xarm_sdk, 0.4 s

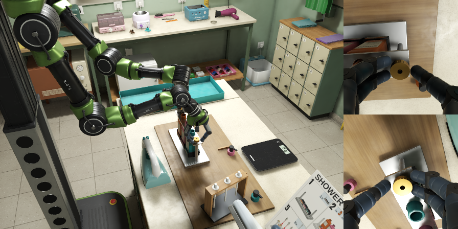R 584 -266 168, 0 0 -100, -95 30 0, 27, tips 0 -22 145, 12 22 146, -12 21 146. L 583 -24 168, 0 0 -100, 16 99 0, 27, tips 0 22 145, 12 -21 146, -12 -21 146. Base. Camera 236 -1160 1006, 21 78 -59, 96 -28 -3
right.set_servo_cartesian([584.4, -266.3, 167.5, 180.0, 0.1, -107.5])
right.set_gripper_position(181)
right.move_thumb(0.0, -22.5, 145.3)
right.move_index(11.5, 21.8, 146.1)
right.move_middle(-11.5, 21.2, 146.2)
left.set_servo_cartesian([583.3, -23.7, 167.7, 180.0, -0.1, 170.8])
left.set_gripper_position(181)
left.move_thumb(0.0, 22.5, 145.3)
left.move_index(11.5, -21.4, 146.4)
left.move_middle(-11.5, -21.5, 146.5)
base.move(0.0, 0.0, 0.0)

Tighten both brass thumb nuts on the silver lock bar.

right.set_servo_cartesian([584.5, -266.4, 167.5, 179.8, 0.1, -114.6])
right.set_gripper_position(102)
right.move_thumb(0.0, -17.2, 145.4)
right.move_index(11.5, 15.3, 146.1)
right.move_middle(-11.5, 17.7, 146.3)
left.set_servo_cartesian([582.7, -24.3, 167.3, 179.8, 0.2, 163.2])
left.set_gripper_position(121)
left.move_thumb(0.0, 20.8, 145.4)
left.move_index(11.5, -16.6, 146.6)
left.move_middle(-11.5, -13.2, 146.5)
base.move(0.1, 0.1, 0.0)
